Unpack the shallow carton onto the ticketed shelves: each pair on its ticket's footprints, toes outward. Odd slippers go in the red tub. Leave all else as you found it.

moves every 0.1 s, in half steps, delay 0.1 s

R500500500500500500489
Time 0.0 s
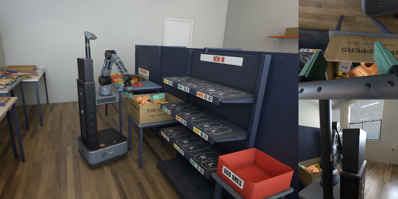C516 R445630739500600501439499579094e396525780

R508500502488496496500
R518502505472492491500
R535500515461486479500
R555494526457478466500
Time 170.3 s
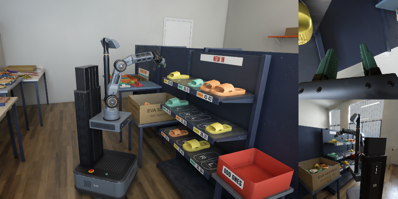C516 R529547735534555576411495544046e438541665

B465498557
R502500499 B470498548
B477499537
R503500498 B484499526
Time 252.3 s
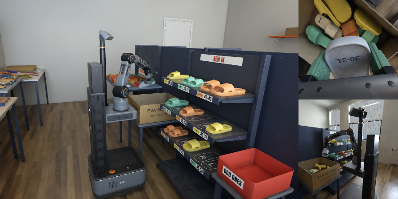C516 R509598773535594502462516409073e451528701

R476384494528548512500
R472384492528546512500
R468384490528544512500
R464386488526542512500
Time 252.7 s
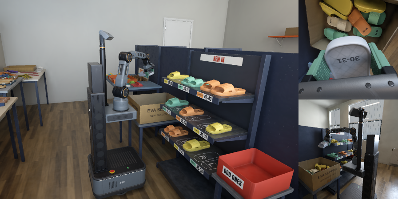C516 R503573772529595510432528433073e446525693

R464396486524538512500
R466410484522532510500
R472430486518524510500
R478448488512518508500
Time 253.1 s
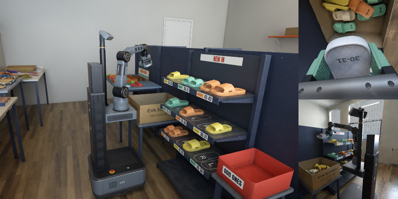C516 R496550769526595520414532461073e442524687

R490472494506510504500
R496490498
hold
hold
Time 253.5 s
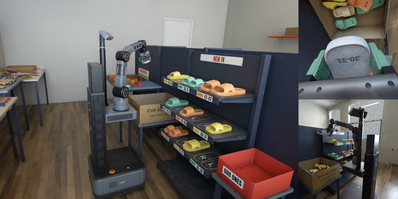C516 R493543767524594523409531470073e442524686

B499500499
B493500493
R500500500502500500500 B482500481
R498498498 B468501467
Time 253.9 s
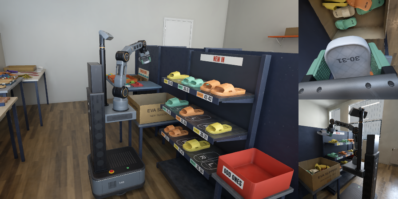C516 R492543766524594523409530471073e441524685

B456502455
R500498498 B448503446
B442503441
R500500498 B438504438
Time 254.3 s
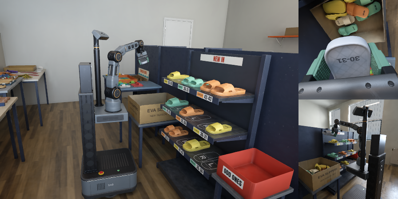C516 R487543748528594520406531485073e426524676

B436504438
B439503440
B445503447
B454502454
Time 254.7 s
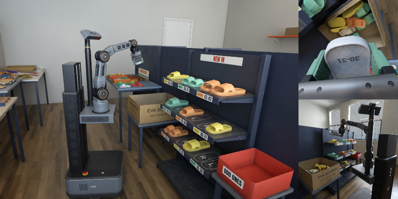C516 R473543726531594515405531502073e401523667

R503500501 B464501465
B477501478
B490501489
R503500501 B501500495
